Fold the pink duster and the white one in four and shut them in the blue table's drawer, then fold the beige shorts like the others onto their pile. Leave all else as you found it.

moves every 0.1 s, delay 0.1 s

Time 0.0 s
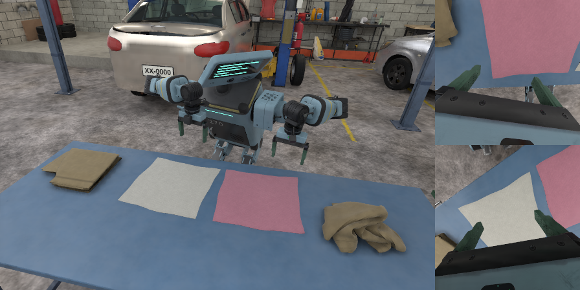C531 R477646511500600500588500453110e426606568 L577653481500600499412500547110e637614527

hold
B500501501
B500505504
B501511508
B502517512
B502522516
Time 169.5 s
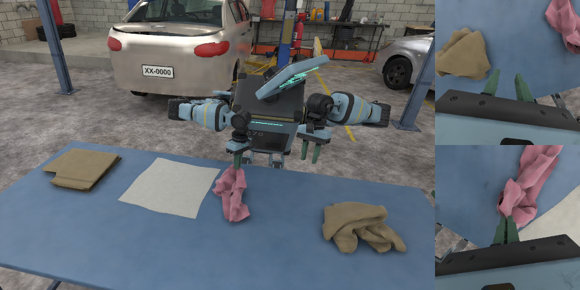C531 R527670487498599488433490426003e460621529 L592640460494597478433513573040e665609497

R512526520506492499500 L516504504502507498506
R512525520505492499500 L516504504502506498500
R512524519505492499500e502508496 L516504503502506498503
R510521517505493499500e503506496 L513503503502505498500
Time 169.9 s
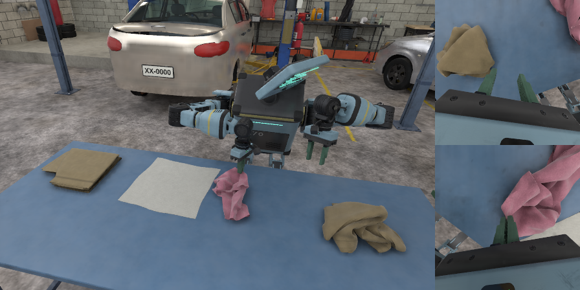C531 R532681495500600496443496418003e460626527 L599642462495598481441512580049e670611498

R508516514504495500500e502508496 L510502502502504498500
R505511510502496500500 L507502501
R503506506501498500525 L505502501501502499500
hold
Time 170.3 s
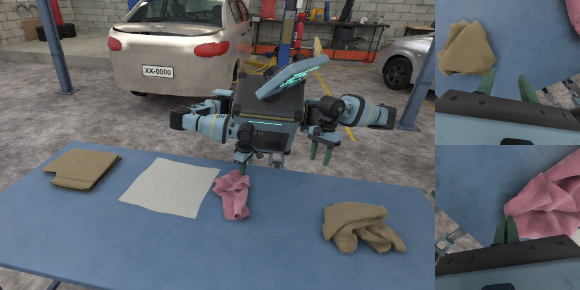C531 R534686500500600499447499415008e461629525 L602643463496599483445512582049e672612499

R501500501501500500540
R500498500501500499532
R500497500
R499495499500500500500
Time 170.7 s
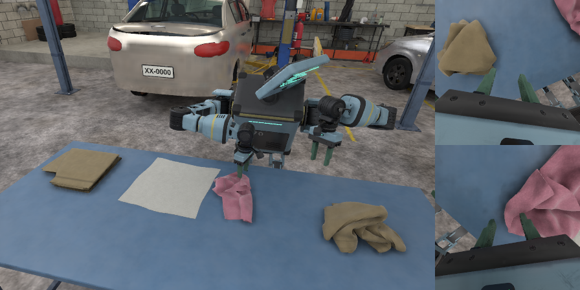C531 R534686500500600500447501415055e461629525 L602643463496599484445512583049e672612499

R497490499
R495481498
R492474496
R490474493499499500500
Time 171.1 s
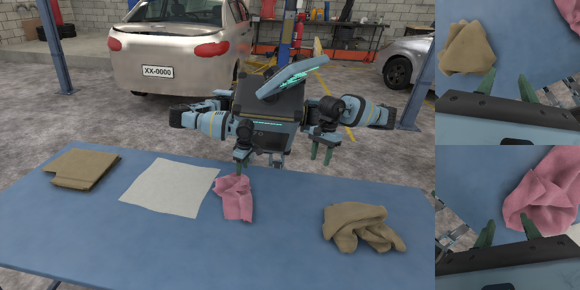C531 R533680499500600500447500415055e461627526 L602643463496599484445512583049e672612499

R488480490500498500500
R487489484500495500500
R486497480500492500497
R485500475500491500500
